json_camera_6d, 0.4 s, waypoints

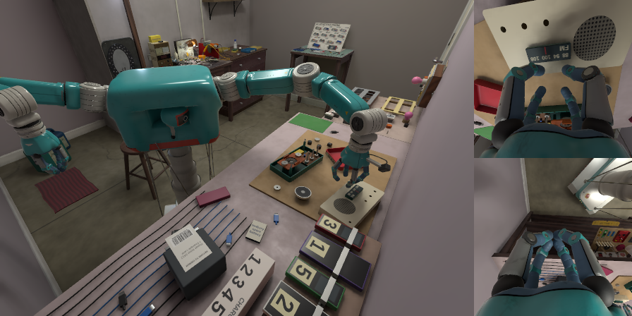R -551 33 677, 3 80 60, 99 -12 11, 5, tips 0 -9 124, 9 0 124, 0 9 123, -9 0 123. L 370 70 738, 3 80 60, -22 59 -77, 40, tips 0 27 123, 26 0 124, 0 -26 124, -28 0 124. Base. Camera 598, -2 -80 -60
{"right": {"position": [-0.551, 0.033, 0.677], "rotation": [-0.158, -0.593, 0.790, 0.987, -0.118, 0.109], "gripper": 0.005, "thumb": [0.000, -0.009, 0.124], "index": [0.009, 0.000, 0.124], "middle": [0.000, 0.009, 0.123], "ring": [-0.009, 0.000, 0.123]}, "left": {"position": [0.370, 0.070, 0.738], "rotation": [0.975, 0.105, -0.195, -0.219, 0.594, -0.774], "gripper": 0.040, "thumb": [0.000, 0.027, 0.123], "index": [0.026, 0.000, 0.124], "middle": [0.000, -0.026, 0.124], "ring": [-0.028, 0.000, 0.124]}, "base": [0.000, 0.000, 0.000]}

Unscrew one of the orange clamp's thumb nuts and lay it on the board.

{"right": {"position": [-0.551, 0.033, 0.677], "rotation": [-0.158, -0.592, 0.790, 0.987, -0.118, 0.109], "gripper": 0.004, "thumb": [0.000, -0.009, 0.123], "index": [0.010, 0.000, 0.123], "middle": [0.000, 0.009, 0.123], "ring": [-0.009, 0.000, 0.123]}, "left": {"position": [0.321, 0.015, 0.789], "rotation": [0.856, 0.293, -0.426, -0.516, 0.526, -0.676], "gripper": 0.023, "thumb": [0.000, 0.018, 0.121], "index": [0.015, 0.000, 0.119], "middle": [0.000, -0.015, 0.119], "ring": [-0.015, 0.000, 0.119]}, "base": [0.000, 0.000, 0.000]}
